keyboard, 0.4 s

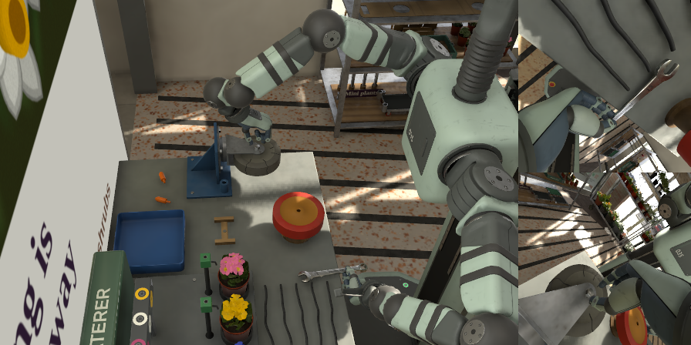R 10 944 1022, -1 100 0, 98 1 20, 11, tips 13 23 105, 13 56 105, 5 37 62, -8 34 55. L 227 1083 718, -21 15 97, -6 -99 14, 0, tips 12 -32 104, 19 -43 104, 6 -45 105, -8 -36 47. Base. Camera 1082, 1 72 69, 100 -2 0

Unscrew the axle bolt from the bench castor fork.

R> a1 f8 w2 q1
